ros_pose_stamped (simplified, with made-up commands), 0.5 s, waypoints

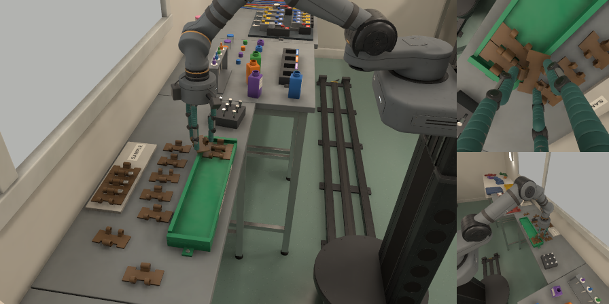R 635 128 66, 0 1 -100, 5 100 1, 50. Base. Camera 388 1060 721, 14 -80 -59, -98 -18 0
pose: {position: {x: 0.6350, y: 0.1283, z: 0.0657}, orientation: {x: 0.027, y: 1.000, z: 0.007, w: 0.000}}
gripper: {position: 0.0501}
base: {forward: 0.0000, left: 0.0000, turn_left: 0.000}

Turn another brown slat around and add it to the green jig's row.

pose: {position: {x: 0.5903, y: 0.1742, z: 0.0638}, orientation: {x: -0.409, y: 0.912, z: 0.005, w: -0.005}}
gripper: {position: 0.0444}
base: {forward: 0.0000, left: 0.0002, turn_left: 0.000}
